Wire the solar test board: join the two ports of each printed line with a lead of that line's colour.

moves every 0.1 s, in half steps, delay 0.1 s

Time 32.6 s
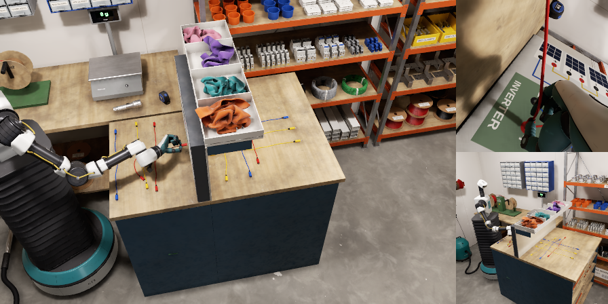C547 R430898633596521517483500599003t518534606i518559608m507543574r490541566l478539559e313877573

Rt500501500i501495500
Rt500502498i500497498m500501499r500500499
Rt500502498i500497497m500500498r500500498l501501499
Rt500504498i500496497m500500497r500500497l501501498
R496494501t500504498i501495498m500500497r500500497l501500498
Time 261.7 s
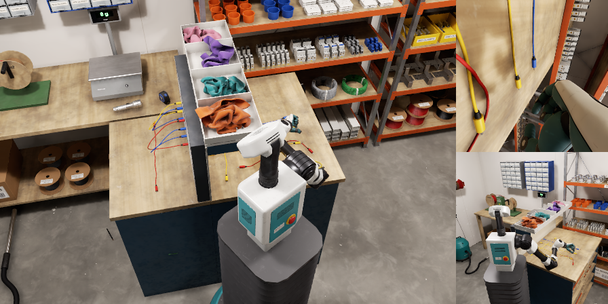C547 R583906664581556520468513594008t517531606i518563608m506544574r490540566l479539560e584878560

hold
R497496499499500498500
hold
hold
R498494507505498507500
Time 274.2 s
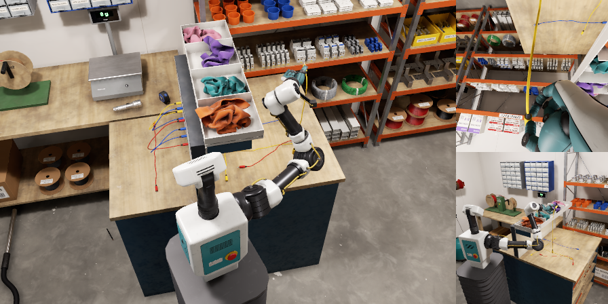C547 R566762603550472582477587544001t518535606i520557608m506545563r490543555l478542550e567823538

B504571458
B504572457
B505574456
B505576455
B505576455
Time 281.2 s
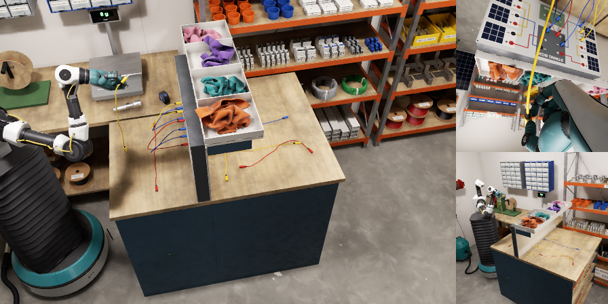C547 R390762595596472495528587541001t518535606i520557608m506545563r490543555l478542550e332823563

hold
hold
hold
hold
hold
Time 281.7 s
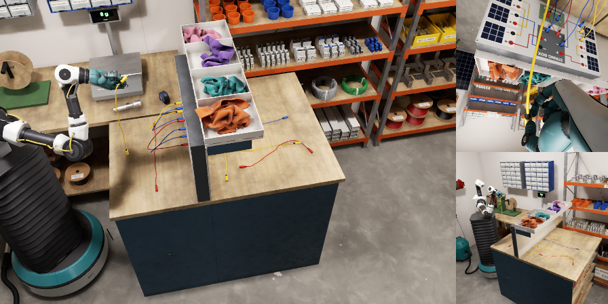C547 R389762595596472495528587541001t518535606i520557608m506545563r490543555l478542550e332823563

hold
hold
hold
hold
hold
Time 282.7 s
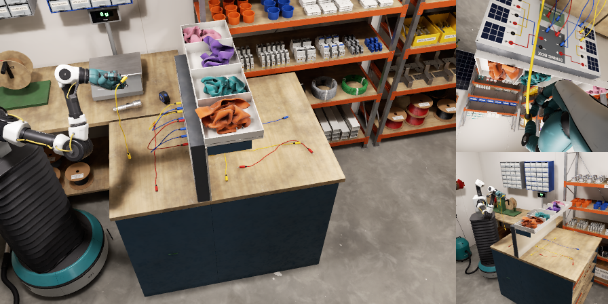C547 R389762595596472495528587541001t518535606i520557608m506545563r490543555l478542550e332823563

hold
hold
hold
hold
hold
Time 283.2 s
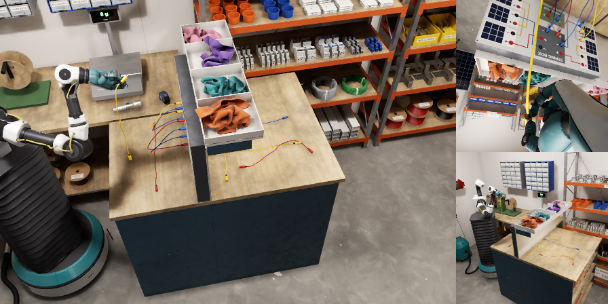C547 R389762595596472495528587541001t518535606i520557608m506545563r490543555l478542550e332823563

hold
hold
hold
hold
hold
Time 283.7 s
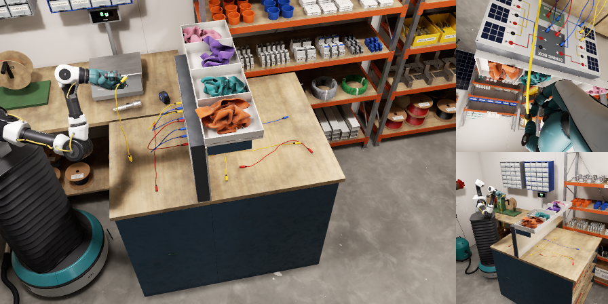C547 R389762595596472495528587541001t518535606i520557608m506545563r490543555l478542550e332823563

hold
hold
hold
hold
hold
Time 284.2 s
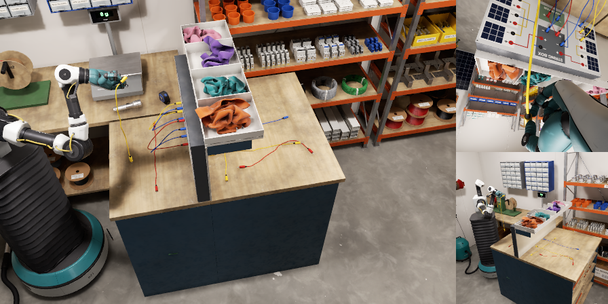C547 R389762595596472495528587541001t518535606i520557608m506545563r490543555l478542550e332823563

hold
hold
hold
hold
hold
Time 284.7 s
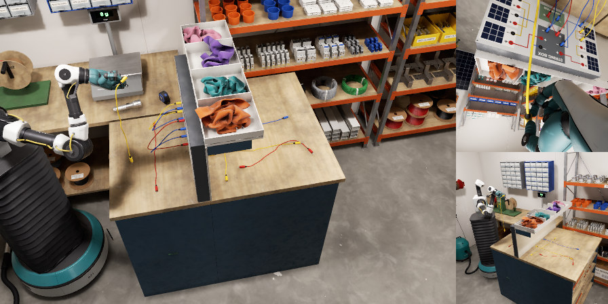C547 R389762595596472495528587541001t518535606i520557608m506545563r490543555l478542550e332823563

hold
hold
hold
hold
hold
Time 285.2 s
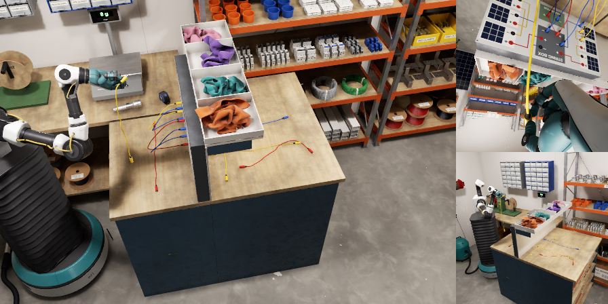C547 R389762595596472495528587541001t518535606i520557608m506545563r490543555l478542550e332823563

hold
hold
R499496509508502499500
R499500515518506498500t502511494i501488491
R495512527530510494500
R488526543538512493500
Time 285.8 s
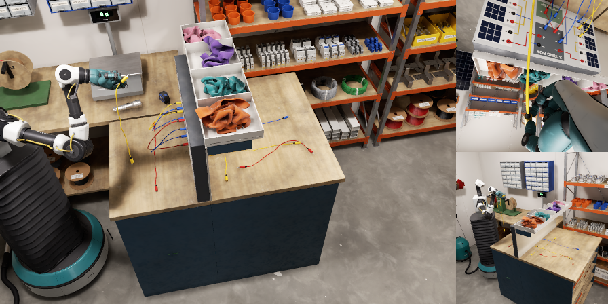C547 R389762596596472491529584546001t518535606i520557608m506545563r490543555l478542550e332825564

R475540554544510492500
R463556562547508494500
R461568561549508493500
R464576560549506493500t502513493i500487491
R477576555544504492500t502516491i500485489
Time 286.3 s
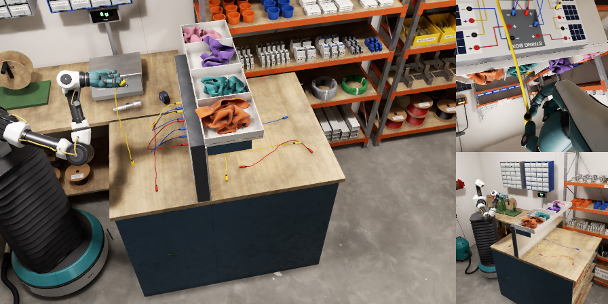C547 R383776607592474471539559571001t518535606i522557608m506545563r490543555l478542550e330838567

R489574546542502493500t503518489i502483487
R502562533541502496500t502520487i504481486
R509554524537500497500t503523485i505479484
R510542526529498498500t503522485i505480484
R508534533520498501500t502518489i504483488m500500499r500501499
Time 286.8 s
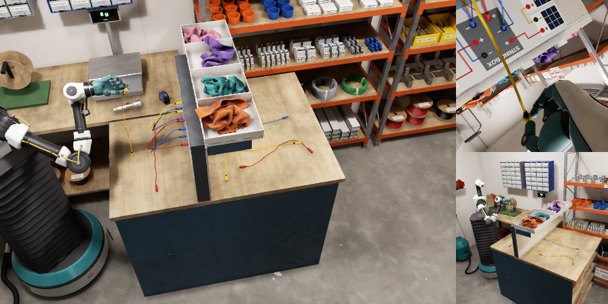C547 R382795617590483461542526587001t518535606i519556608m506545563r490543555l478542550e322855570

R510536545510496505500t502514492i503487491m500501498l500501499
R513542555501496508500t501511494i502489493
R517550560498496511500t501512493m501500500l501500500
R521552563498494513500m500499501r500499501
R523558568499490515500
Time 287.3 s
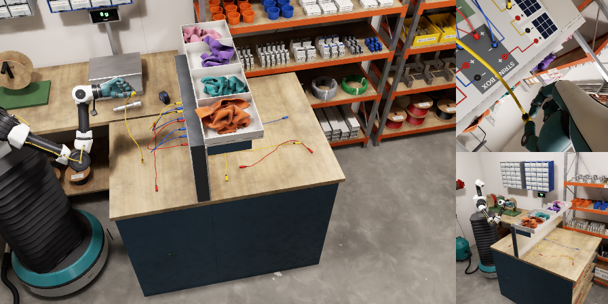C547 R386807628592491462539520590002t518534607i522556608m507546561r490544555l477543550e314869589

R526560571502488518500t503514493i499487492l500500501
R531564578504484524500t501511494i499491495m500500501
R534564581506482528500t500500503i498500503m500499512r500497510l501497509
R522540556505486519500t500501502l501497509
R505512519t500503502
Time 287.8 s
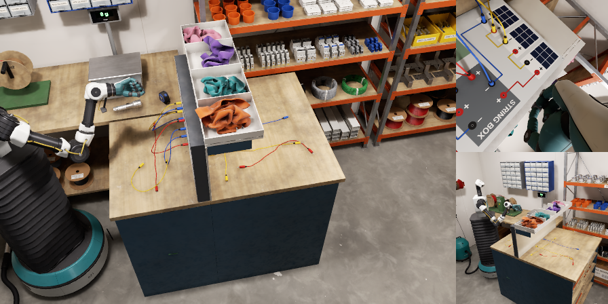C547 R394825648596510473524525594000t517540605i520551606m507544565r490542558l478541552e308871605

R496496499501498502500t501508496i501493496m500500502r500500502l500500502
Rt503517489i503485489m500500497r500500497l501500497
Rt502512492i502488492l501501497
Rt501506496i501493496m500500497r500500497
Rt500501499i500498499m500500497r500500497l501501498
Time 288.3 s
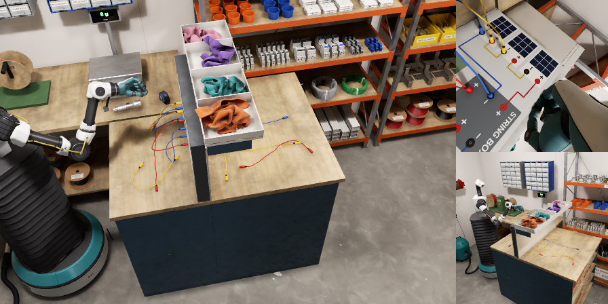C547 R395827651596514476520524595000t517542606i519551608m507544572r490540564l479539558e309871606

Ri500499499m500500497l500500498
Rt501501498m500500497r500501497l500500498
Ri501499499r500501499
hold
Rm500500501
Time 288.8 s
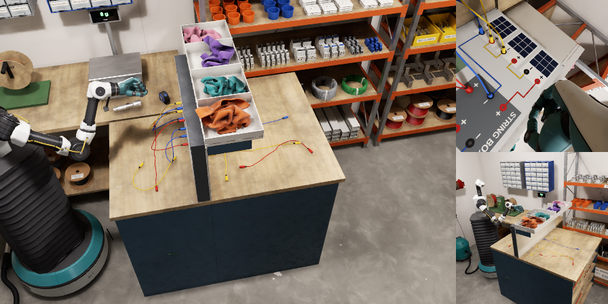C547 R395827651596514476520524595000t517540606i519551607m507544567r490541559l479540554e309871606

Rt500501499
Rl500500501
Rr500501501
R496498501498498501500i500499499
R498500501493492505500t501498500i500503500m500500502r500500502l501500501
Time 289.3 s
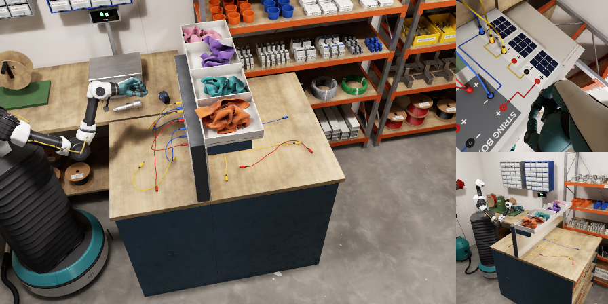C547 R395827651596514476520524595000t517540606i520551607m507544568r490541560l478540555e309871606

R500506500485486512500t500493501i499510501m500500505l500500502
R504520501476476522500t500490501i499513501m499500506r500501503l500500503
R506540500470466528500i498510501r500500503
R507560495469462531500m500500502
R505576490470460534500i499501500l500500501
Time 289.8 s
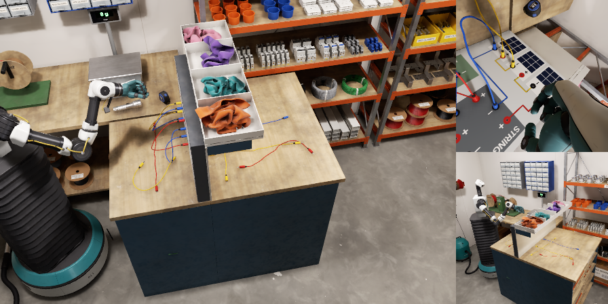C547 R396833652596524489500541591008t517531606i519563608m506544574r490542563l478540558e314866600

R503586484474460535500r500499501
R498594477479458537500t501500500r500499501l500499501
R492602467484458538500t501501500i500499500r500499501
R487606458488458538500t500501500r500500501l501499501
R480606450495462538500
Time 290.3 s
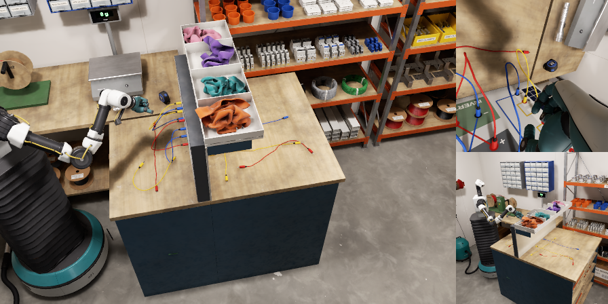C547 R397858648584553514454553572010t518529607i518564608m506544574r490540565l478539559e321860581

R472602446501464538500
R462600443505468538500
R456596444511470536500
R449592442519474534500
R443592442524480532500
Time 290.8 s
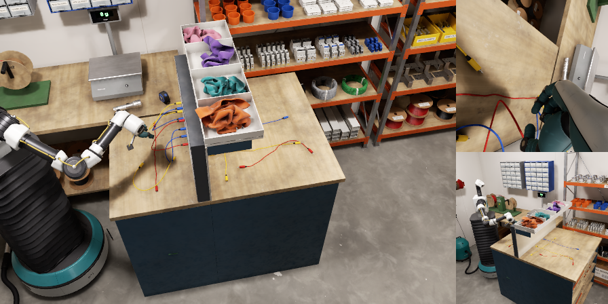C547 R389887634554576537420531552008t517530607i518564608m506544574r490540566l479539560e321852559

R442592445532486529500
R446588451537490527500
R462566467535496519500
R479540484527498509500
R490520497515500505500
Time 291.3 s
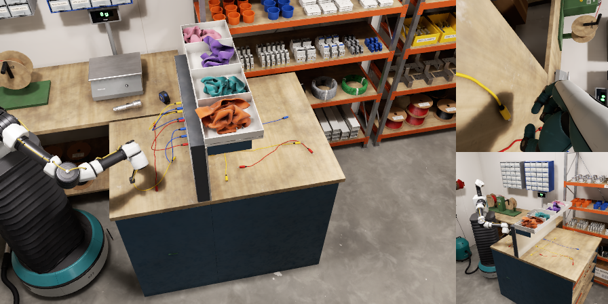C547 R376909622530572563411498546008t517530607i518564608m506544574r490540566l479539560e317850548

R494504502505500502500
hold
hold
hold
hold
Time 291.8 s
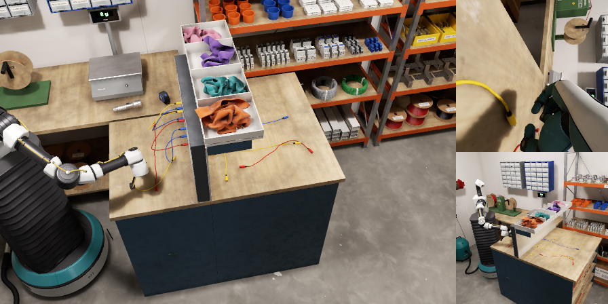C547 R375912622529568567411493545008t517530607i518564608m506544574r490540566l479539560e316852549

R496498501
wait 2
R498498501
R496506501
R496514501
R496522501
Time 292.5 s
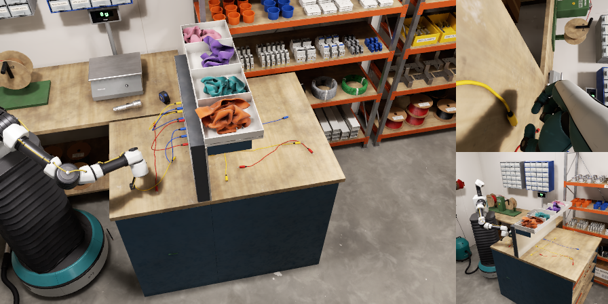C547 R375913622529568567411493545008t517530607i518564608m506544574r490540566l479539560e316852549

R498526501
R496528501
R498526501
R498520501
R498512501
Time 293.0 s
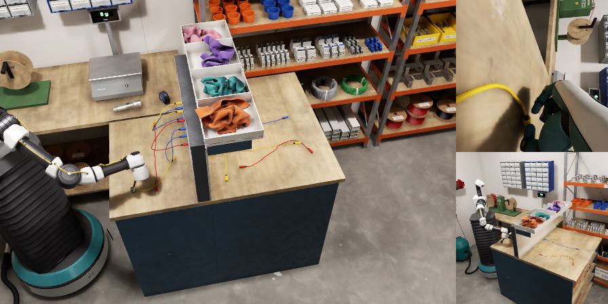C547 R374921622529568567411493545008t517530607i518564608m506544574r490540566l479539560e315857554

hold
hold
Rt502504501i501495500
hold
Ri500494500
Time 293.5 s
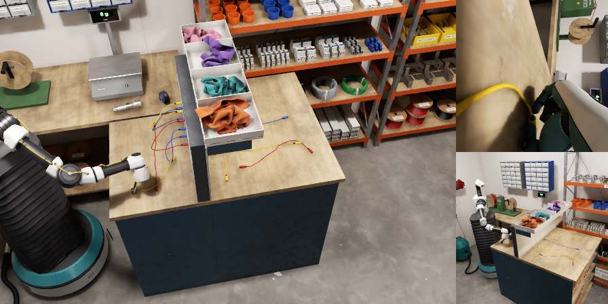C547 R375922622529568568411493545007t516531606i518563608m506544574r490540566l479539560e315859555

Ri500494500
Rt501502500i500494500
Rt502502498i501495497
Rt503513492i503487490m500500497r500500497l500500498
Rt504522485i505479483
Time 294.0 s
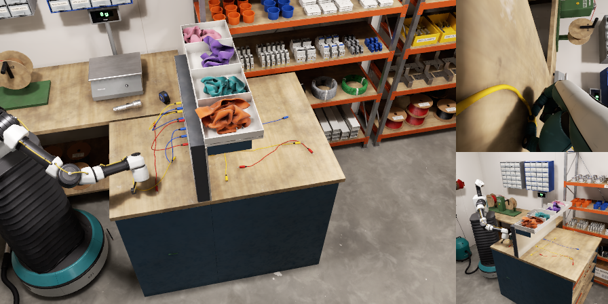C547 R374922622529568568411493545002t516534607i518558609m506544574r490540566l479539560e315858555

R497500499t504524484i505477482m500500497l501500497
R497488499t504525484i505476482m500500497r500500497
R502466499497500499500m500500497l501501497
R513420502489498498500t504524484i505477482m500500497r500500497
R527380503476496494500t503520487i504480486m500500497r500500497l500500498
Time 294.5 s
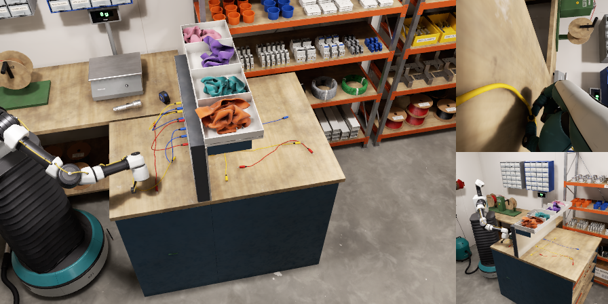C547 R375920622529568567411493545001t517535606i519558609m507544569r491540562l480539556e315857553

R546372504460498485500t502516490i503484489m500500497l500500498
R563384505449502476500t502512493i503487492m500500497r499501497l500500498
R572394504446512469500t502513492i503486491m500500497l500501498
R575398502451522460500t502516490i503484489r500501498l500501498
R569392503459530451500t502519489i504482487m500501498r500501498
